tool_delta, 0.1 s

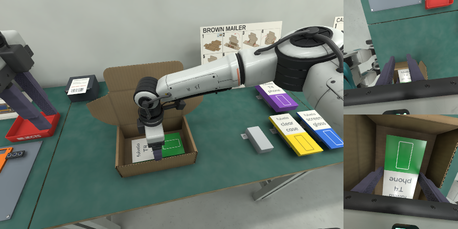R -54 497 285, 1 100 0, 20 0 -98, 102. L -291 269 235, 0 100 -1, -20 1 98, 35. Base. Camera 517, 0 74 67, 100 0 0

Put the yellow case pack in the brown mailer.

R500501473 L500500500 B500500500
